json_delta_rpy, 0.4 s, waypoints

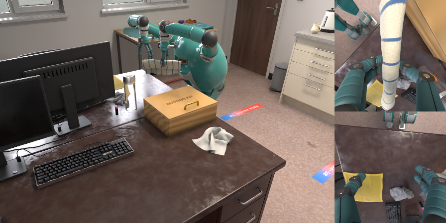R 436 -65 230, -1 0 -100, -12 99 0, 110, tips 0 -64 145, 12 63 147, -12 63 147. L 419 159 236, 1 -1 -100, 71 70 0, 23, tips 0 22 145, 12 -19 147, -12 -17 147. Base. Camera 1302 1485 810, -49 -71 -51, -83 56 1

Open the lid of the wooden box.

{"right": {"position": {"x": 8.6, "y": 29.9, "z": 5.2}, "rotation": {"roll": -0.2, "pitch": -0.5, "yaw": -3.2}, "grip": 0.88, "index": {"index_x": 0.0, "index_y": 0.5, "index_z": -0.1}, "middle": {"middle_x": 0.0, "middle_y": 0.5, "middle_z": -0.1}}, "left": {"position": {"x": -7.9, "y": 44.5, "z": 18.7}, "rotation": {"roll": -0.2, "pitch": 0.0, "yaw": 21.3}, "grip": 0.07, "thumb": {"thumb_x": 0.0, "thumb_y": -20.9, "thumb_z": -8.4}, "index": {"index_x": 0.0, "index_y": 16.9, "index_z": -6.2}, "middle": {"middle_x": 0.0, "middle_y": 16.6, "middle_z": -6.5}}, "base": {"forward": -0.1, "left": 0.0, "turn_left": 0.0}}
